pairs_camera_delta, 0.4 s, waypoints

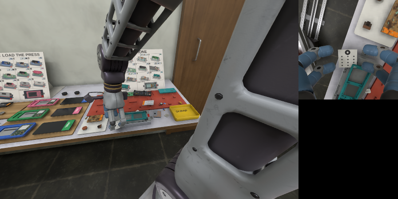R -152 94 424, -16 87 47, -52 -48 71, 51, tips 18 -33 133, 18 34 133, -18 33 133, -18 -33 133. Base. Head -41 34. Camera 368, 0 -83 -56

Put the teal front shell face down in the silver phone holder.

position x=+77 y=-27 z=+51 rotation rx=+2.5 ry=+20.6 rz=+4.1 grip=+1 thumb thumb_x=+0 thumb_y=+0 thumb_z=+0 index index_x=+0 index_y=+0 index_z=+0 middle middle_x=+0 middle_y=+0 middle_z=+0 ring ring_x=+0 ring_y=+0 ring_z=+0 | base forward=+0 left=+0 turn_left=+0.0
